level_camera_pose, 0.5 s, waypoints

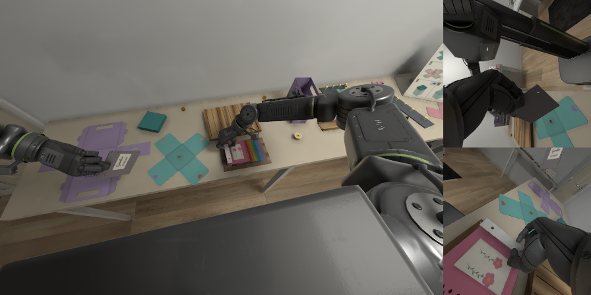R 22 578 330, 2 100 -6, -97 1 -23, 8, tips 15 25 91, 15 53 92, 5 38 53, -8 36 47, -18 35 43. L -323 377 161, 35 86 38, -81 8 58, 0, tips 13 -34 104, 20 -43 106, 5 -44 105, -8 -35 47, -18 -35 43. Base. Head -12 60. Camera 1421, 0 87 50, 100 0 0
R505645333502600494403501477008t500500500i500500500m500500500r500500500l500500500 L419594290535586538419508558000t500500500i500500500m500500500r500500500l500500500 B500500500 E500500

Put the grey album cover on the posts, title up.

R505645332502600494403501477000t501509496i501492496r500499501 Lt503486494i498508497m500505498r500499500
